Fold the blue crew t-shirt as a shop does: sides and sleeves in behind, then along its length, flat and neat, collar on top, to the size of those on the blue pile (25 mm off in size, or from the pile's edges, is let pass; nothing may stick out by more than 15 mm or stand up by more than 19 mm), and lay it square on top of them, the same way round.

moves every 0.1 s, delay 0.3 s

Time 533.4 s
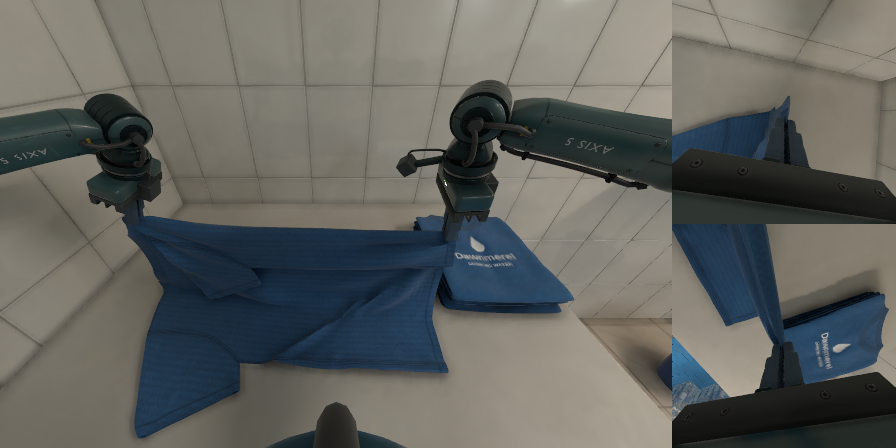C536 R552572340514599510509489599004e606527293 L395572354458590513509489599004e382525281 E500536

R501512514499500500500 L500513513
R500513514499500500500 L500513514501501498500
R500514514499500500500 L500513514
R500513514499500501500 L500513514501500498500
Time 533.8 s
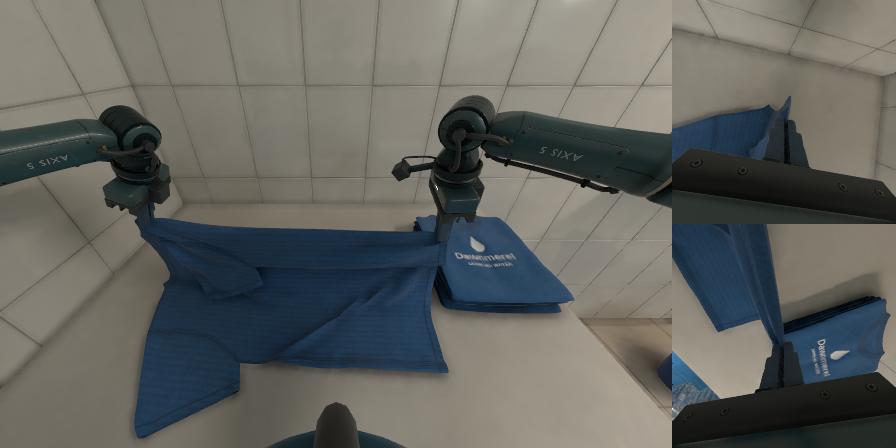C536 R552577346513599508508491599004e603530295 L394578360460591514508488599004e384527284 E500536

R500513514499500501500 L500514514501500498500
R500514514499500500500 L500514514501500498500
R499514514499500500500 L500514514501501498500
R499514515499500500500 L500514514501501498500
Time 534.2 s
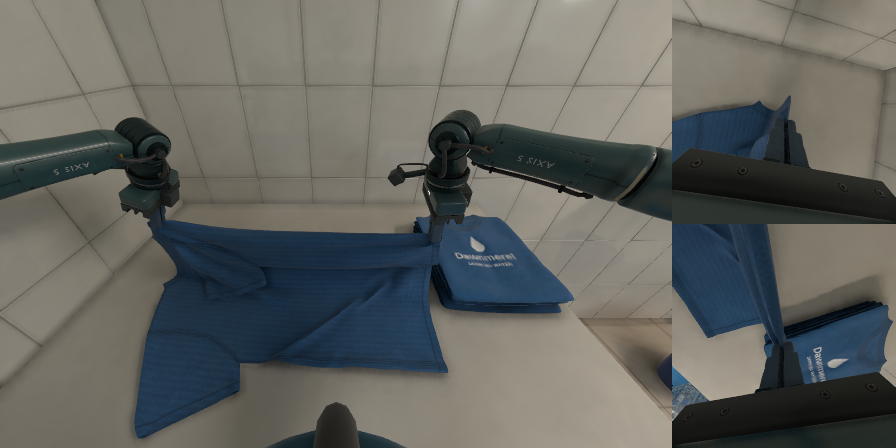C536 R552583352512599506509493599004e600532298 L394583366463592516508487599004e387530288 E500536

R500515515499500500500 L500515514501500498500
R500515514499500501500 L500515515501500498500
R500514514 L500515515
R500514514 L500514514502500499500
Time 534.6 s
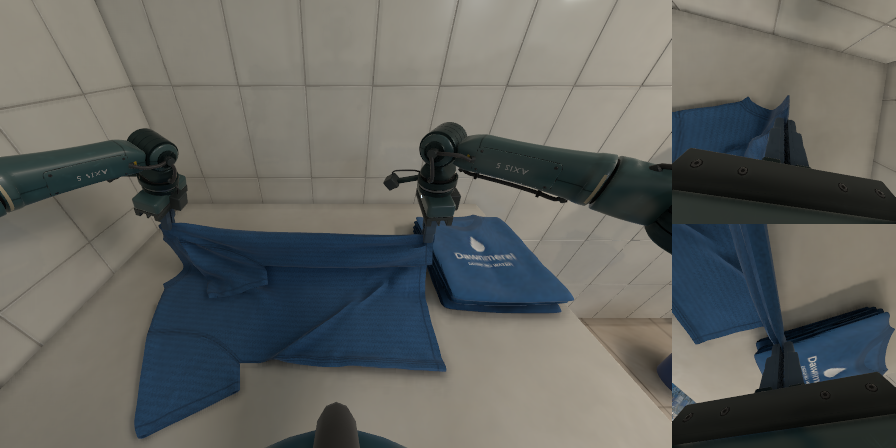C536 R552590359512599504508495600004e596536301 L394590372466593517508485599004e390533292 E500536

R500515515499500500500 L500514514502501498500
R500514515 L499514514502501498500
R500514514 L500514514502500498500
R500514513 L500514513502500498500
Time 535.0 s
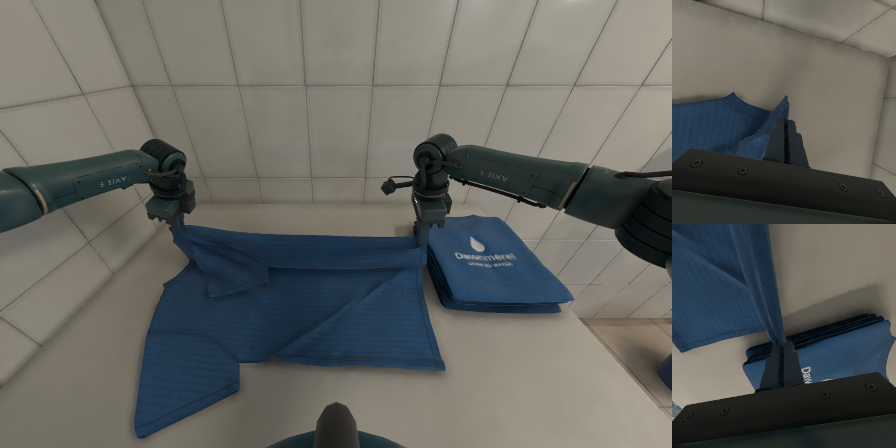C536 R552596365511599503509496600004e591539304 L394596379469593519509483598004e394537296 E500536

R499514514 L500514513502501499500
R500513514 L499514514503501499500
R500514513 L499514513504500499500
R499514513 L500513513505500499500
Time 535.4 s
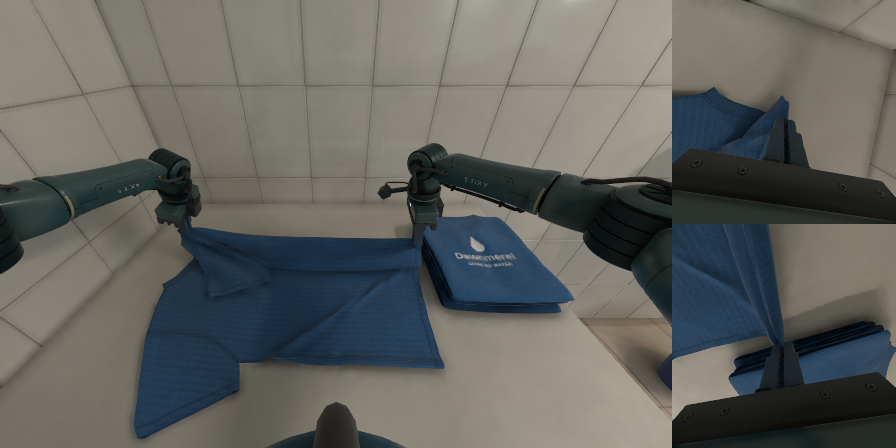C536 R552602371511599503509496600004e585542307 L394603385472593522509480598004e399541299 E500536

R500513512 L500512512505500499500
R500512512 L500512512505500499500
R500512512 L500512512505501499500
R499512512 L499511512505501499500
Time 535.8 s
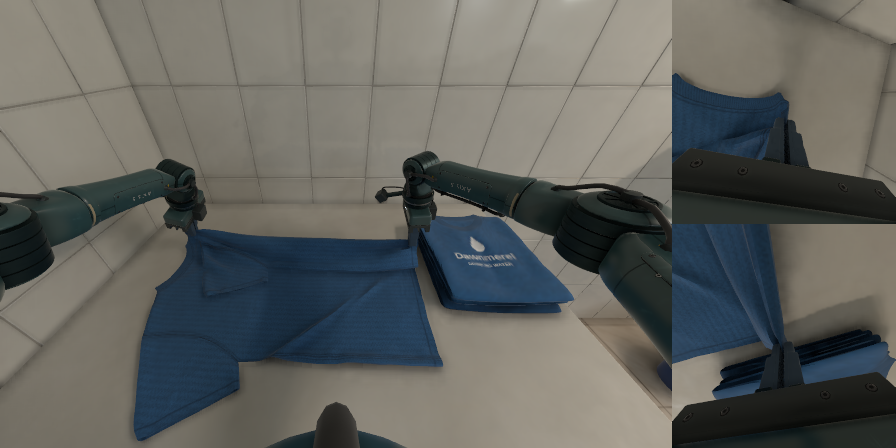C536 R552609377511599503509496600004e579546309 L394608391473592528509473596004e403546302 E500536

R499512511 L500511511506500498500
R500511511 L500510511506500498500
R500510510501500500500 L499510510505501499500
R500510510502500500500 L500509510505501499500
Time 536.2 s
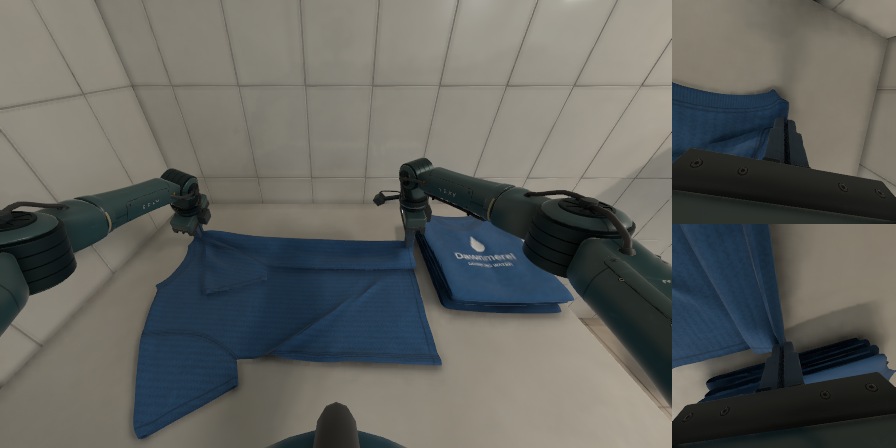C536 R551614382511599503509496600004e571549311 L394613396475590535509466594004e406550303 E500536

R500509510503500500500 L500508510506500499500
R500508509504500500500 L500507509506500499500
R500508508504500500500 L500507508505501499500
R501508508504500500500 L500507508505501499500
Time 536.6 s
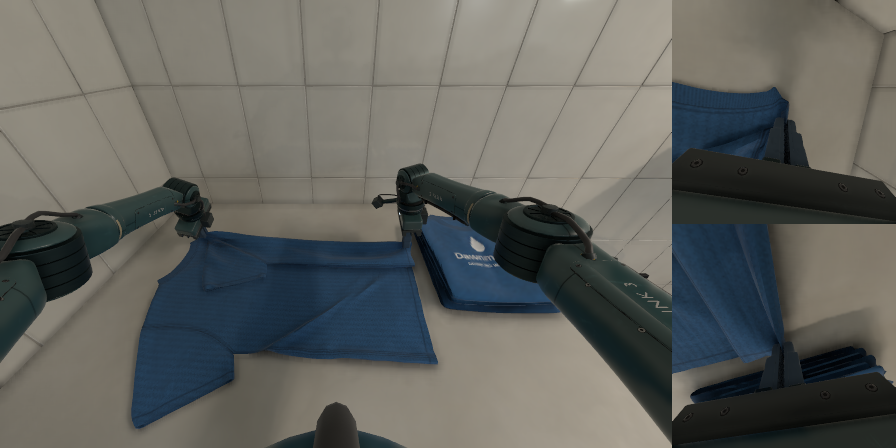C536 R551618386510599505508494599004e563552312 L394618400477588542509459591004e408553304 E500536

R500506507504500499500 L500506507505501499500
R500503504 L500504504
hold
hold
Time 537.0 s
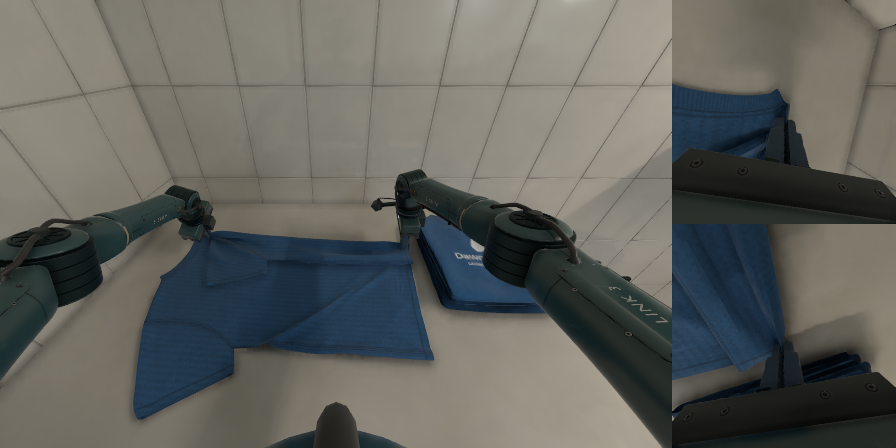C536 R552621390511599511508488599004e561554311 L394620404479585549509452587004e409556304 E500536

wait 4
R500500503501500501500 L500500502501500500500
R500499505502500501500 L500499504502499500500
R499499505503500500500 L500499506503499500500
R500498506503500500500 L499498507504500500500
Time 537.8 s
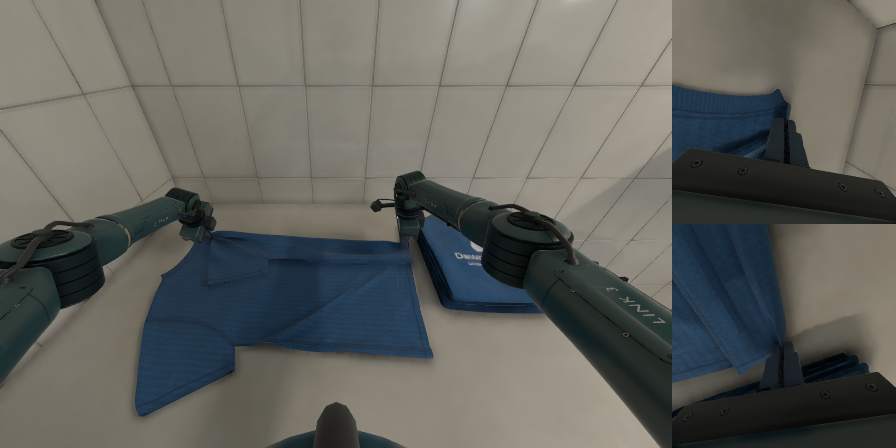C536 R552622390511599512508487599004e560554312 L394620404479584550509451587004e410556304 E500536

R500498507503500500500 L499498507505500500500
R499499507504500500500 L500499508505500500500
R500501507504500500500 L500500508504500500500
R501501507504500500500 L500499507504500500500
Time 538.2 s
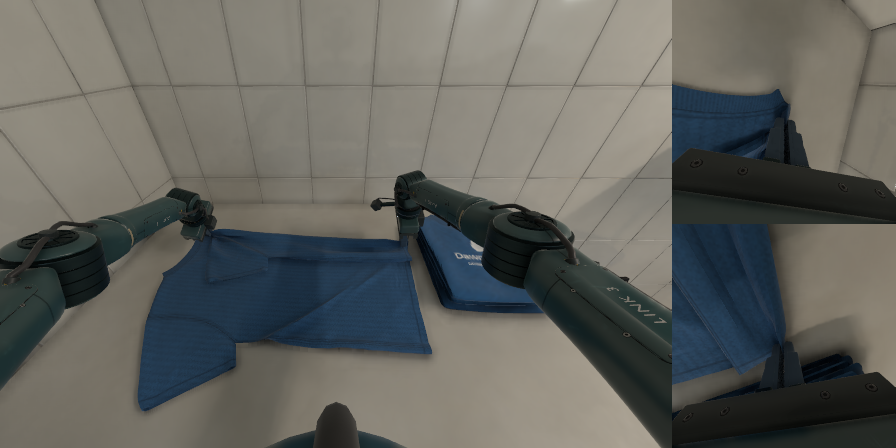C536 R551621393510598516508484598004e560554312 L394620406479582553508447584004e411557304 E500536

R499501505504500500500 L499500506504500500500
R500501504503500500500 L499500505503500500500
L500500503502500500500
hold
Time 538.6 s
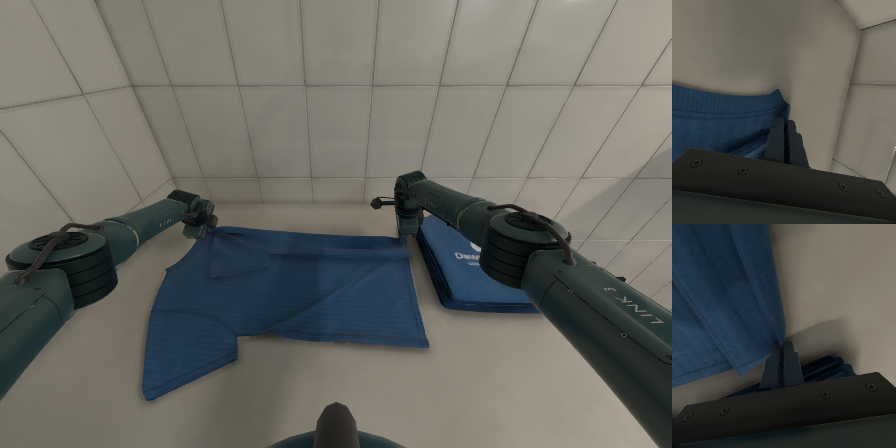C536 R551621395510597521508478597004e561554311 L394619409479578558508442581004e413558305 E500536

hold
hold
hold
hold
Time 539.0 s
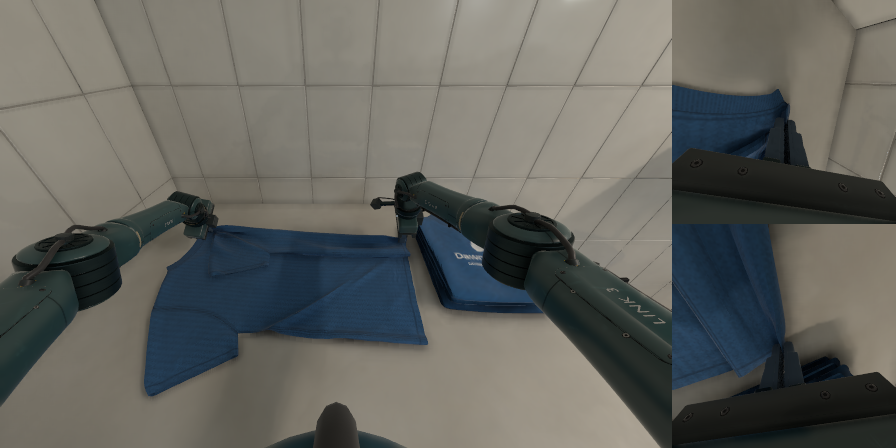C536 R551621396510597523508476597004e561554311 L393619410479577560508440580004e414559305 E500536

R500500501500500500510 L500500501500499500511
hold
R499500500
hold
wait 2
